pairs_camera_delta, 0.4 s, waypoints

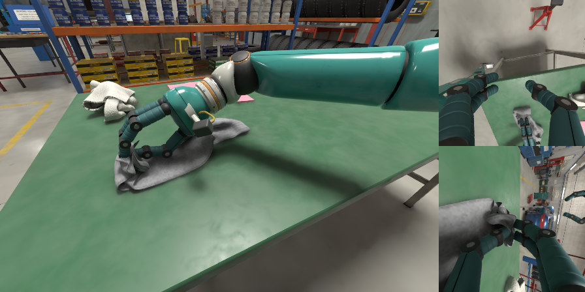R -148 5 285, -82 57 -8, -36 -61 -70, 0, tips 0 -11 144, 12 7 148, -12 6 147. L -388 -31 116, 0 80 60, -17 -59 78, 45, tips 0 32 145, 12 -30 146, -12 -31 146. Base. Head -11 37. Camera 1046, 0 -80 -60

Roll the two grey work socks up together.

R: position x=+17 y=-8 z=+4 rotation rx=+0.2 ry=+0.6 rz=-0.7 grip=+50 thumb thumb_x=+0 thumb_y=-24 thumb_z=+2 index index_x=+0 index_y=+26 index_z=-1 middle middle_x=+0 middle_y=+26 middle_z=+0 | L: position x=+0 y=+0 z=+0 grip=+1 thumb thumb_x=+0 thumb_y=+1 thumb_z=+0 index index_x=+0 index_y=+0 index_z=+0 middle middle_x=+0 middle_y=+0 middle_z=+0 | base forward=+0 left=+0 turn_left=+0.0 | head pan=-0.1 tilt=-0.1
